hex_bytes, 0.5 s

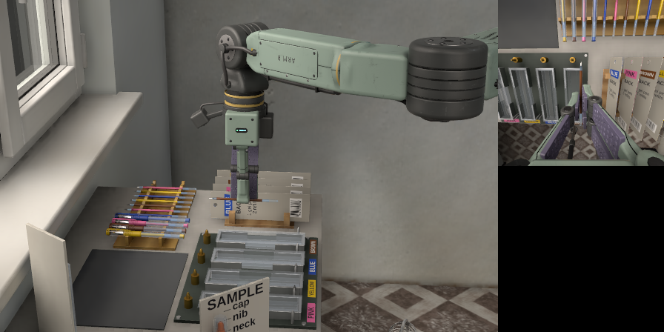R -10 547 1177, -1 100 -5, 9 5 99, 3. Base. Camera 633, 0 39 92, 100 0 0

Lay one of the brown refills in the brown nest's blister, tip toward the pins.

6C66A6A4E75E8027FFFF7800800800
